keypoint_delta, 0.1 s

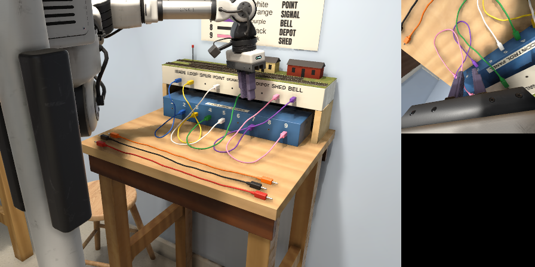R 132 263 918, 13 99 0, -51 7 86, 20. Base. Camera 407, 0 38 92, 100 -1 0

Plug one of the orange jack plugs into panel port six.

R498511471505498492516499498
